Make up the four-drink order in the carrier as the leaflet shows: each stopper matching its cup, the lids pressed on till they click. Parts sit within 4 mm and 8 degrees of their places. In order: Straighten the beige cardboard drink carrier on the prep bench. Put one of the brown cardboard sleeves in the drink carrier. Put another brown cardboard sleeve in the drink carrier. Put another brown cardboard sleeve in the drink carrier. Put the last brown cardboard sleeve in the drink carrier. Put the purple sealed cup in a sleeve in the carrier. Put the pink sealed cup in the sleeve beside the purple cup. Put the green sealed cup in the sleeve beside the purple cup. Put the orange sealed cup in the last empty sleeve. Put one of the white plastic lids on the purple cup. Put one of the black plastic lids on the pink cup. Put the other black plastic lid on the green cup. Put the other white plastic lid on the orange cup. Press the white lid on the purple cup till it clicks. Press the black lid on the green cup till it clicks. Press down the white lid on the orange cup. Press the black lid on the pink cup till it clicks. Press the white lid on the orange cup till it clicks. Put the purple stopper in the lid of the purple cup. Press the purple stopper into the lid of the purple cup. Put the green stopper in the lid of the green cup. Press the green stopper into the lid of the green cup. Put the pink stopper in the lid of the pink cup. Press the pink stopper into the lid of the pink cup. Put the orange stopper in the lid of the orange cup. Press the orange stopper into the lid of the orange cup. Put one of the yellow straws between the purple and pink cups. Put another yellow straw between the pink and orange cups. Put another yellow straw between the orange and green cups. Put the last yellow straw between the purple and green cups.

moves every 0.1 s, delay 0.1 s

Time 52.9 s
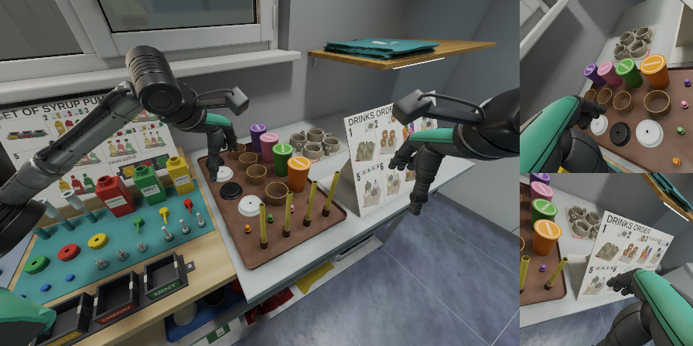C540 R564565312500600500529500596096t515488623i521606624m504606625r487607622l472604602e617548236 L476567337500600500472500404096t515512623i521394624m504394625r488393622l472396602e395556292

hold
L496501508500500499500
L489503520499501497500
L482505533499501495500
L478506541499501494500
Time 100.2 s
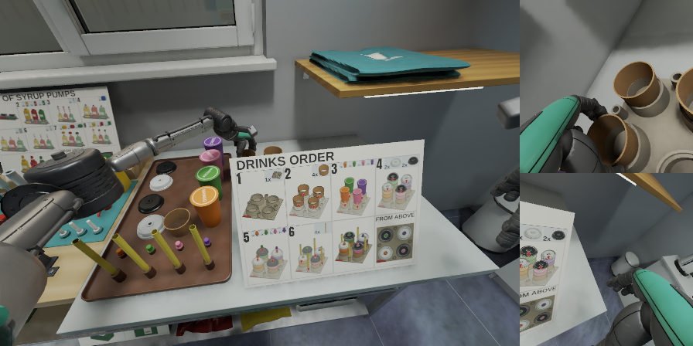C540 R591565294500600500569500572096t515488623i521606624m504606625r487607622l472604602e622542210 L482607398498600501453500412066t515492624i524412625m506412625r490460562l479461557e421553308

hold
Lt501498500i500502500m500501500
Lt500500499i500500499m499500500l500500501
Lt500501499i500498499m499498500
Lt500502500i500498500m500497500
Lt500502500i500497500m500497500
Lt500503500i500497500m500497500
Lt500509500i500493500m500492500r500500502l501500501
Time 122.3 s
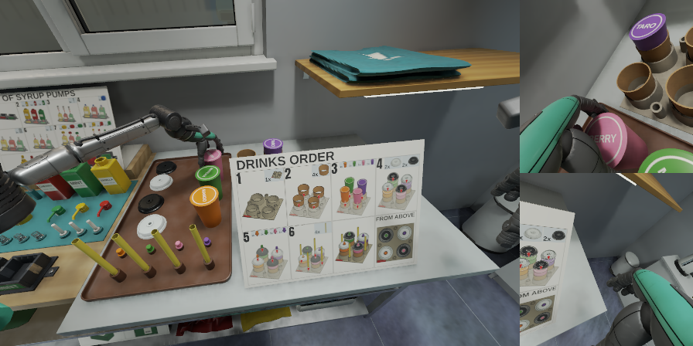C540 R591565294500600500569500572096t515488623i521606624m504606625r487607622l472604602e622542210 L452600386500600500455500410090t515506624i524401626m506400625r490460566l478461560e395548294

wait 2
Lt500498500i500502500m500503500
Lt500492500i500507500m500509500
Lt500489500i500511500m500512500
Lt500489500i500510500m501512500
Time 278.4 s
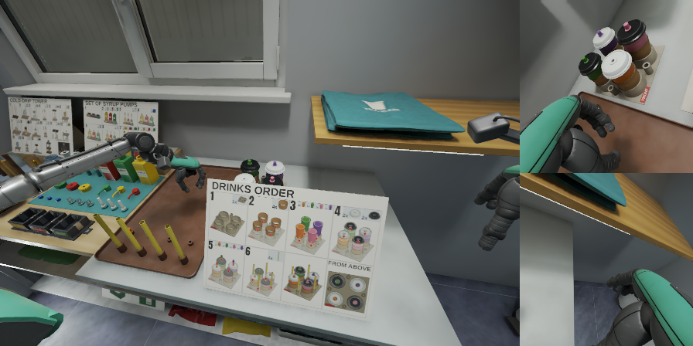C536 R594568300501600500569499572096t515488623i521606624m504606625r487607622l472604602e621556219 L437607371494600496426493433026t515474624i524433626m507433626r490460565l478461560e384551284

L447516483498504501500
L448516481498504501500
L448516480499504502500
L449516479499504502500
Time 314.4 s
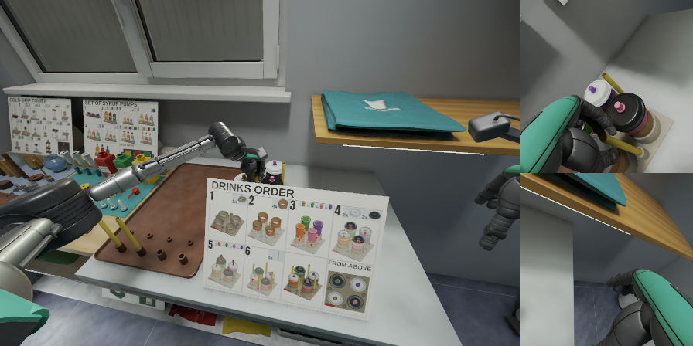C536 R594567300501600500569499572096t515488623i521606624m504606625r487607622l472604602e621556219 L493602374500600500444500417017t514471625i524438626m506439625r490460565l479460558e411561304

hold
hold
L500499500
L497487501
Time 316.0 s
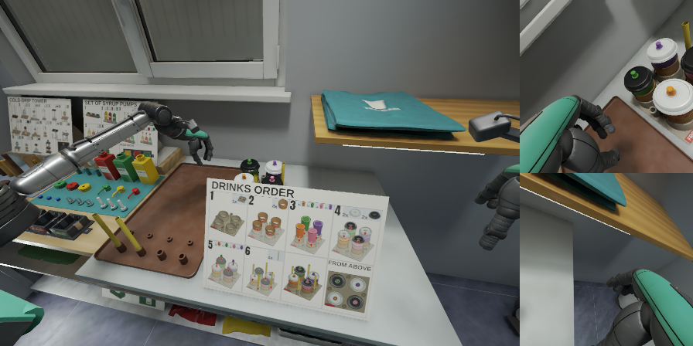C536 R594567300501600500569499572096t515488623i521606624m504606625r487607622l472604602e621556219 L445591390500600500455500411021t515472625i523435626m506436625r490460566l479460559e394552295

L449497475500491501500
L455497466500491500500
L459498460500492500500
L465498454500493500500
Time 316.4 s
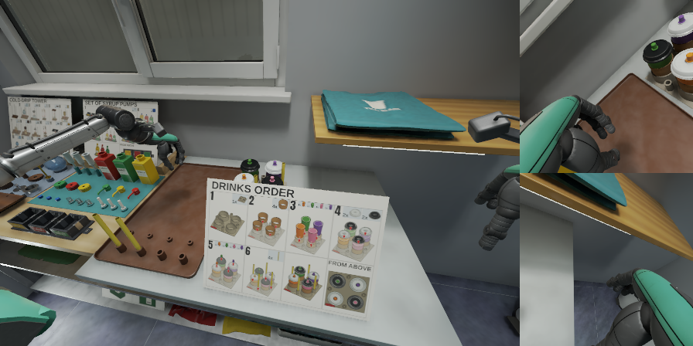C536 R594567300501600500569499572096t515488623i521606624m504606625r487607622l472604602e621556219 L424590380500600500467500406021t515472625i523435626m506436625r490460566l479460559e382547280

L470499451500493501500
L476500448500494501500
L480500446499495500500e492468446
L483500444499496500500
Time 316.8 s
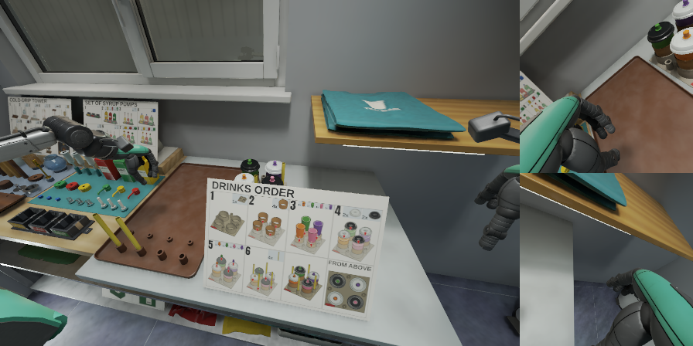C536 R594567300501600500569499572096t515488623i521606624m504606625r487607622l472604602e621556219 L410589361499600501477501403021t515472625i523435626m506436625r490460566l479460559e373533259

L486501444
L489505449499499500500
L492508457
L496507473
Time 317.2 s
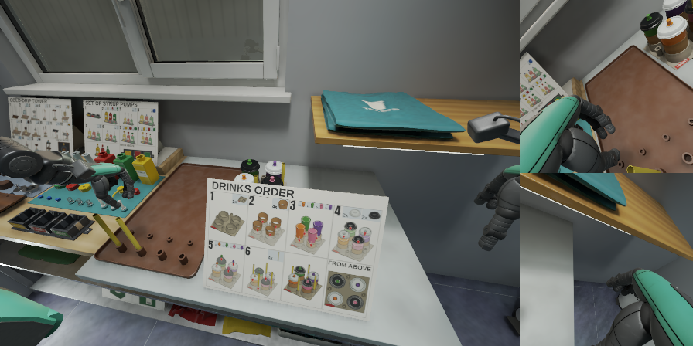C536 R594568300501600500569499572096t515488623i521606624m504606625r487607622l472604602e621556220 L404590339500600501481501402021t515472625i523435626m506436625r490460566l479460559e373521237

L499503489
hold
hold
L499513501
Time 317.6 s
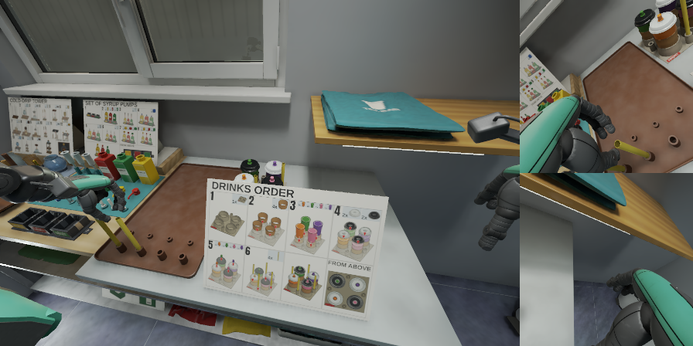C536 R594568300501600500569499572096t515488623i521606624m504606625r487607622l472604602e621556219 L403592331500600500481500402021t515472625i523435626m506436625r490460566l479460559e375519231

L499524501
L499527500
L499520500
L500511500
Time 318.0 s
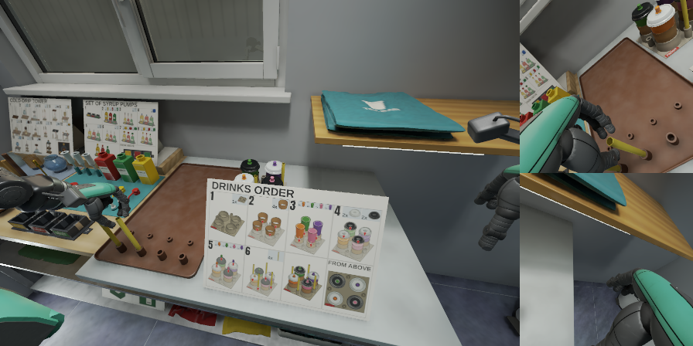C536 R594568300501600500569499572096t515488623i521606624m504606625r487607622l472604602e621556219 L403599332500600500481500402021t515472625i523435626m506436625r490460566l479460559e374519234

hold
hold
hold
Lt500493500i500506500m500505500
hold
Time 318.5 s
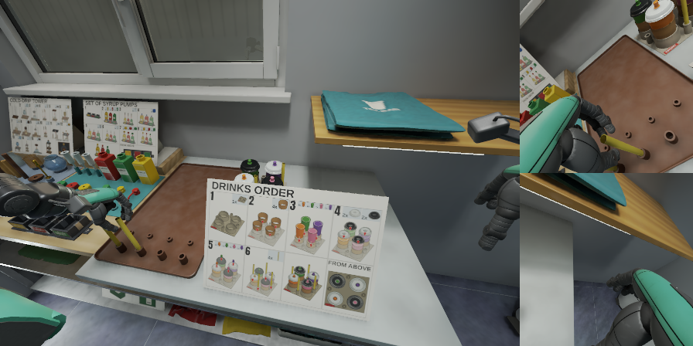C536 R594568300501600500569499572096t515488623i521606624m504606625r487607622l472604602e621556219 L403602332500600500481500402021t515472625i523435626m506436625r490460566l479460559e374520235

Lt500494500i500506500m500505500
Lt500494500i500506500m500505500
Lt500495500i500506500m500505500
Lt500499500i500502500m500506500
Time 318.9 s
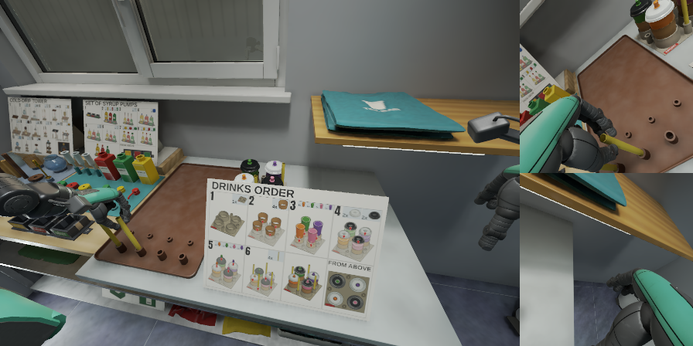C536 R594568300501600500569499572096t515488623i521606624m504606625r487607622l472604602e621556219 L403602332500600500481500402007t515464625i524442626m506442626r490460566l479460559e374520235

Lt500497499i500503499m500501499
hold
L500496500r500500499l500500499
L500490500
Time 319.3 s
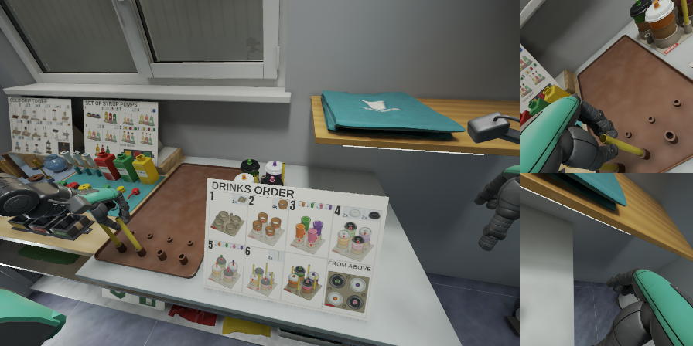C536 R594568300501600500569499572096t515488623i521606624m504606625r487607622l472604602e621556219 L403602332500600500481500402005t515464625i524444626m506444625r490460566l479460559e374520235

L500482500
L500475500e502499491
L499474507e500503498
L497479520e496508511
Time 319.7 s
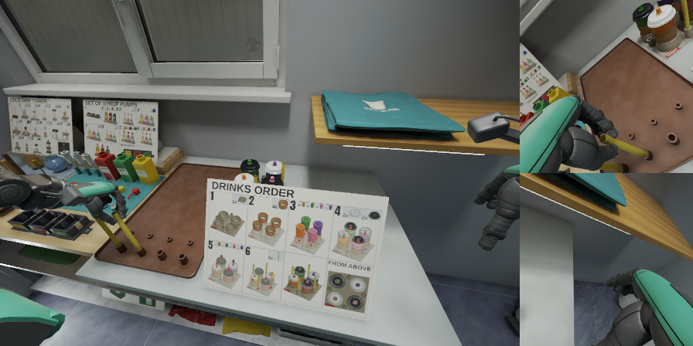C536 R594567300501600500569499572096t515488623i521606624m504606625r487607622l472604602e621556219 L403596332500600500481500402005t514464625i524444626m506443625r490460565l478460558e374519232

L496485535500499500500e493513528
L495491548500497500500
L495495554500495500500
L497497556500493499500
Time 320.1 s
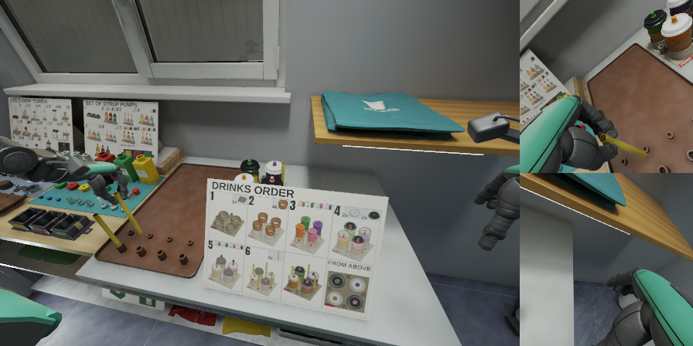C536 R594568300501600500569499572096t515488623i521606624m504606625r487607622l472604602e621556220 L401589345500600500483500402005t514464625i524444626m506443625r490460565l478460558e372524242

L501497555500491500500
L504496555501490500500
L509496555501488500500
L514497554501486500500
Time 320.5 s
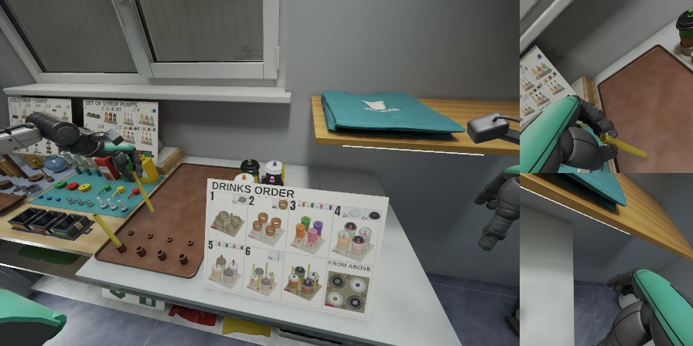C536 R594568300501600500569499572096t515488623i521606624m504606625r487607622l472604602e621556219 L402588367500600499493499400005t514464625i524444626m506443625r490460565l478460558e374535263

L521498551500484500500
L527498548500483501500
L535497543501482501500
L542498537501482501500e541511545
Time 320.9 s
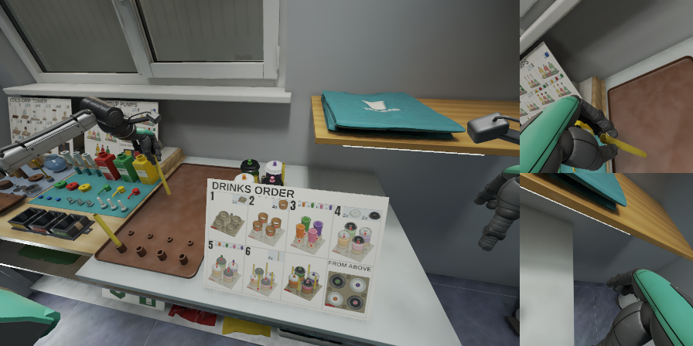C536 R594568300501600500569499572096t515488623i521606624m504606625r487607622l472604602e621556219 L410586388501600499514499401005t514464625i524444626m506443625r490460565l478460558e385549285

L547498530501483501500
L551498523500484501500
L555499516500485501500
L556500510500487501500
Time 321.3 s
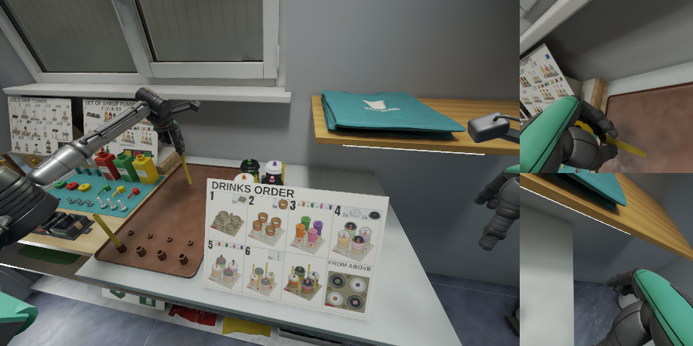C536 R594567300501600500569499572096t515488623i521606624m504606625r487607622l472604602e621556219 L428585401500600499537499407005t514464625i524444626m506443625r490460565l478460558e402552301

L556500504501489501500
L556500500501491500500
L556501497500493500500
L556501494500495500500e536497512
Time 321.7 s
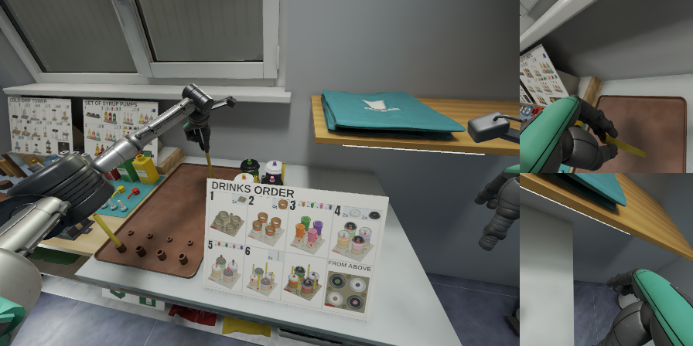C536 R594567300501600500569499572096t515488623i521606624m504606625r487607622l472604602e621556219 L451585403500600500552500415005t514464625i524444626m506443625r490460565l478460558e419553310

L551503493500496501500
L542508492
L529509494
L513505497
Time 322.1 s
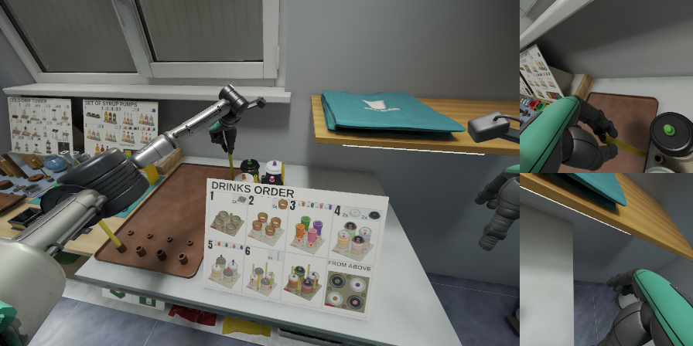C536 R594567300501600500569499572096t515488623i521606624m504606625r487607622l472604602e621556219 L471587401499600500557501418005t514464625i524444626m506443625r490460565l478460558e433553314

hold
L499499500500500499500
hold
L500503501
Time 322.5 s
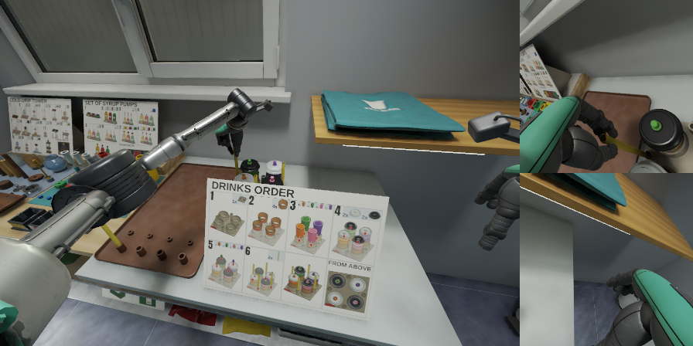C536 R594567300501600500569499572096t515488623i521606624m504606625r487607622l472604602e621556219 L475588400499600500557501418005t514464625i524444626m506443625r490460565l478460558e435553314

L500508503
L500512503
L499511502
L500507501
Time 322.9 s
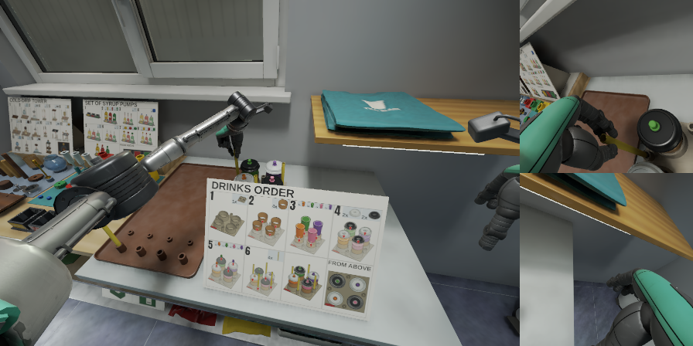C536 R594567300501600500569499572096t515488623i521606624m504606625r487607622l472604602e621556219 L475591401500600500557500418005t514464625i524444626m506443625r490460565l478460558e436554314

L500503500
hold
hold
hold
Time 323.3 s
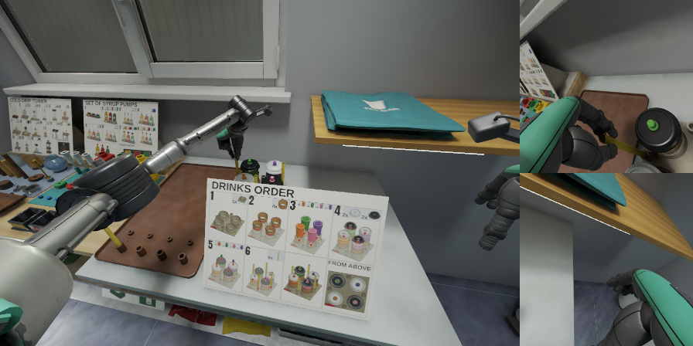C536 R594567300501600500569499572096t515488623i521606624m504606625r487607622l472604602e621556220 L475592401500600500557500418005t514464625i524444626m506443625r490460565l478460558e436555314

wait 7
L500501500
L501502500
hold
hold
hold
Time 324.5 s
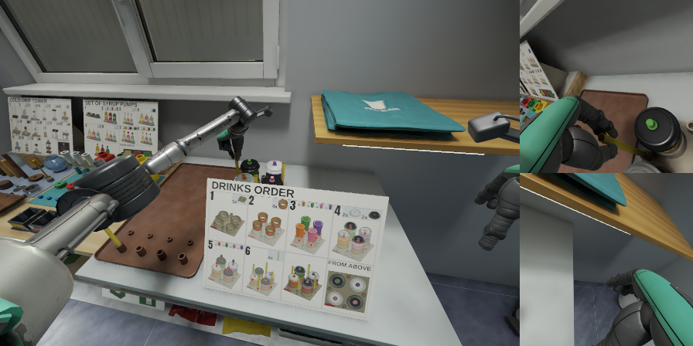C536 R594567300501600500569499572096t515488623i521606624m504606625r487607622l472604602e621556219 L475593401500600500557500418005t514464625i524444626m506443625r490460565l478460558e436555314

hold
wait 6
L501499499
L502498499
hold
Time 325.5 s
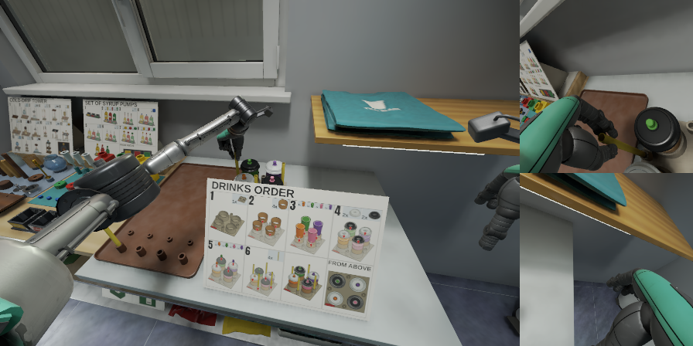C536 R594567300501600500569499572096t515488623i521606624m504606625r487607622l472604602e621556219 L476593401500600500557500418005t514464625i524444626m506443625r490460565l478460558e436555314

hold
hold
L500501500
hold
L500502501
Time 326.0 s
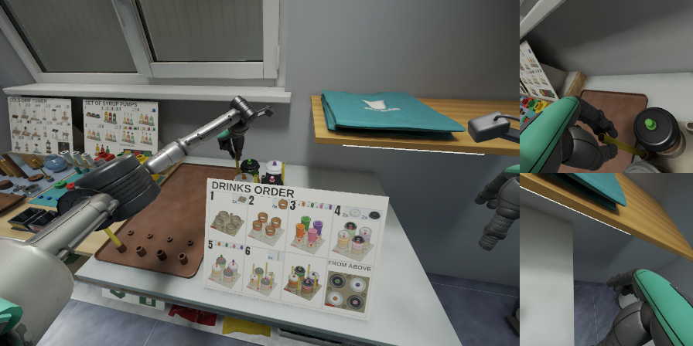C536 R594567300501600500569499572096t515488623i521606624m504606625r487607622l472604602e621556219 L476593401500600500557500418005t514464625i524444626m506443625r490460565l478460558e436555314

L500502500
L500503500
L500503500
L500503500
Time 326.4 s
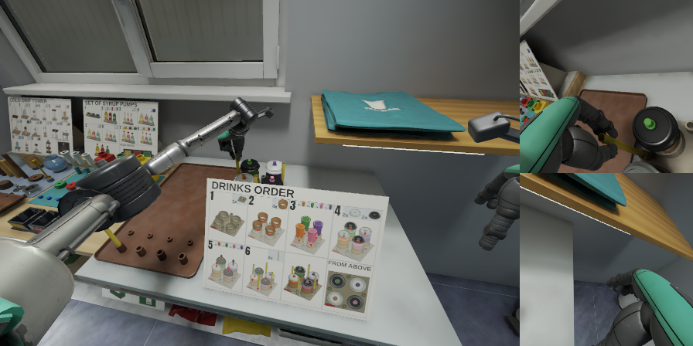C536 R594567300501600500569499572096t515488623i521606624m504606625r487607622l472604602e621556219 L476594401500600500557500418005t514464625i524444626m506443625r490460565l478460558e437556313

L500503500
hold
hold
hold
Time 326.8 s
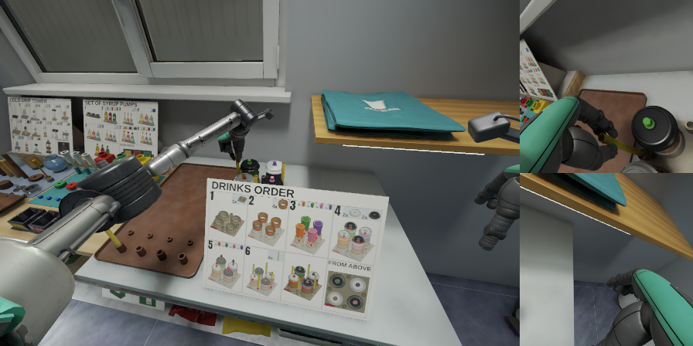C536 R594567300501600500569499572096t515488623i521606624m504606625r487607622l472604602e621556219 L476595401500600500557500418005t514464625i524444626m506443625r490460565l478460558e437556313

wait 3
L500507499
L500514499
L500519499
L500517499
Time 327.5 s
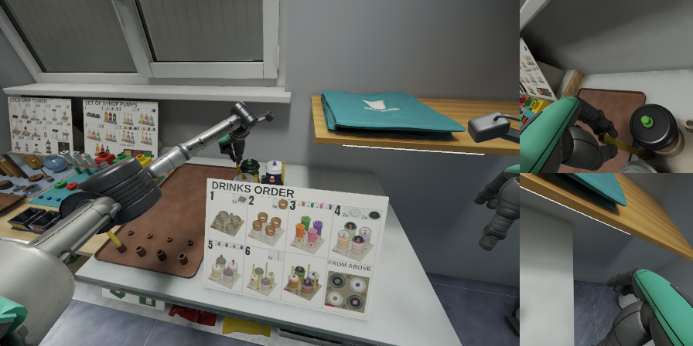C536 R594567300501600500569499572096t515488623i521606624m504606625r487607622l472604602e621556219 L476598401500600500557500418005t514464625i524444626m506443625r490460565l478460558e437557313

L500511499
hold
hold
hold
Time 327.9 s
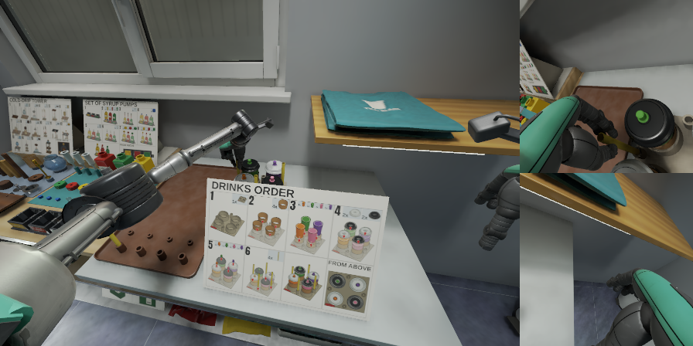C536 R594567300501600500569499572096t515488623i521606624m504606625r487607622l472604602e621556219 L476602401500600500557500418005t514464625i524444626m506443625r490460565l478460558e437560313

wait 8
Lt500499500i500501500m500501500
Lt500501500i500499500m500499500
Lt500502500i500498500m500498500
Lt500502500i500497500m500497500
Lt500503500i500497500m500497500
Lt500505500i500493500m500494500
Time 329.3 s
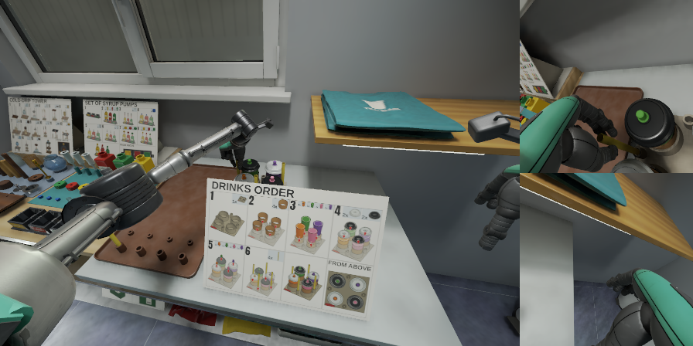C536 R594567300501600500569499572096t515488623i521606624m504606625r487607622l472604602e621556219 L476603400500600500557500418010t514466625i525442626m506441625r490460565l478460558e437560313

Lt501506499i499493499m500494500r500500501l500500501
Lt501504499m500496500
Lm500499500
L499496500
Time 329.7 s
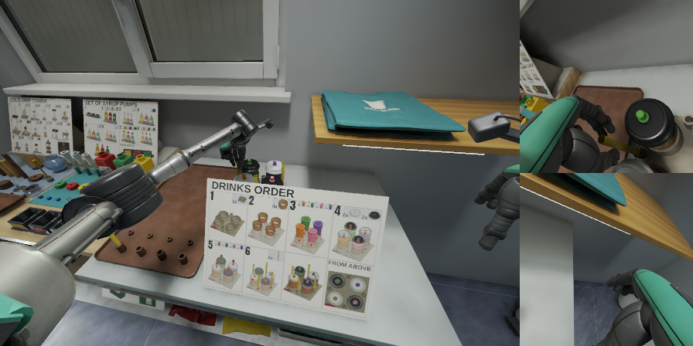C536 R594567300501600500569499572096t515488623i521606624m504606625r487607622l472604602e621556219 L476603401500600500557500418021t515471624i524435625m506435625r490460565l478460559e437560313

L496483501
L488472503e493485504
L471475508500501500500i500501500
L454486511
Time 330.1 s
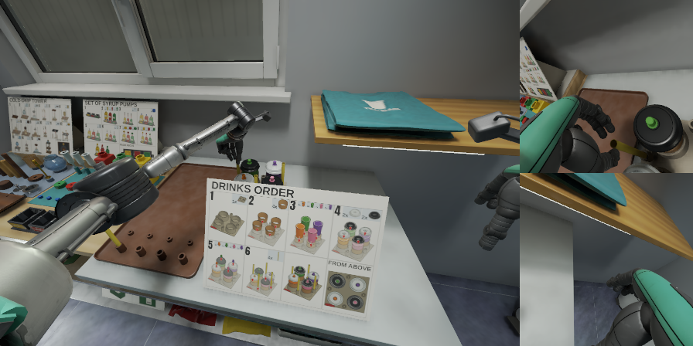C536 R594567300501600500569499572096t515488623i521606624m504606625r487607622l472604602e621556219 L473595401500600500557500418022t515472624i524435625m506435625r490460566l478460559e435557313

L444494511500503500500
L442495510500504500500
L442496507500506500500
L443496503500506500500t500499500
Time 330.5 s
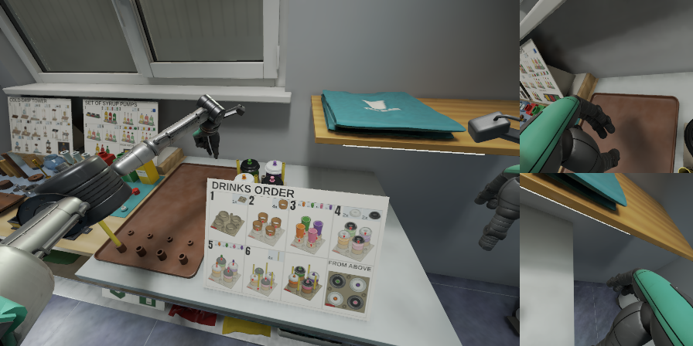C536 R594567300501600500569499572096t515488623i521606624m504606625r487607622l472604602e621556219 L451592406500600500553500415021t515472624i524436625m506435625r490460566l478460559e424555311

L442496499501508500500e462496485
L443495495501509500500
L443495489501509500500
L445495483500510500500
